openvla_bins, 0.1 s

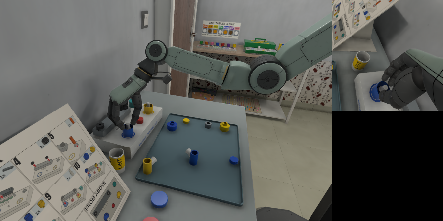R -138 42 702, -4 88 48, -89 19 -41, 22, tips 19 35 148, 31 77 150, 8 75 150, -13 49 74. Base. Camera 1291, 4 -87 -49

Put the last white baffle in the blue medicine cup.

128 128 128 128 128 128 58 127 131 128 128 125 129 128 128 128 128 127 129 128 128 128
